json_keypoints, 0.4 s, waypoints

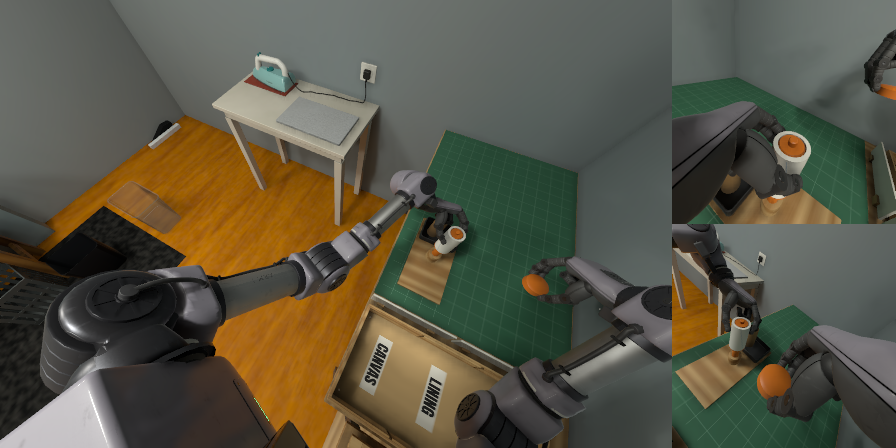R 620 -188 288, -10 14 -99, 81 58 0, 35, tips 15 18 125, 23 71 125, 5 64 126, -12 43 56, -28 40 51. L 653 8 184, -27 -69 -67, -93 37 -1, 47, tips 16 -14 124, 23 -76 126, 5 -76 126, -12 -42 59, -27 -39 54. Base. Camera 204 46 798, 32 34 -88, 72 -69 0
{"right": {"points": [632.1, -205.1, 406.0, 597.5, -204.4, 287.9, 642.6, -172.3, 287.8], "thumb": [14.7, 17.5, 124.5], "index": [22.7, 71.4, 125.5], "middle": [5.0, 64.3, 125.8], "ring": [-11.8, 42.8, 55.6], "little": [-27.7, 40.1, 51.2]}, "left": {"points": [685.0, 90.9, 265.0, 622.2, 20.6, 183.7, 684.1, -4.2, 184.5], "thumb": [15.6, -14.5, 124.5], "index": [23.1, -76.1, 125.8], "middle": [5.0, -76.2, 125.5], "ring": [-11.6, -41.7, 59.1], "little": [-27.5, -39.1, 53.8]}, "base": [0.0, 0.0, 0.000]}

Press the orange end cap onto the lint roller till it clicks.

{"right": {"points": [647.7, -133.7, 400.4, 621.5, -132.8, 281.6, 648.9, -103.3, 282.6], "thumb": [16.5, 42.5, 118.6], "index": [21.7, 58.4, 122.5], "middle": [5.0, 52.3, 120.8], "ring": [-11.6, 42.3, 55.7], "little": [-27.5, 40.1, 51.1]}, "left": {"points": [687.8, 114.7, 326.0, 617.6, 48.7, 242.8, 696.6, 17.6, 244.1], "thumb": [15.5, -4.9, 124.5], "index": [24.3, -87.6, 125.8], "middle": [5.0, -87.0, 125.6], "ring": [-11.6, -40.7, 63.1], "little": [-27.5, -38.1, 57.3]}, "base": [0.1, 0.1, 0.000]}
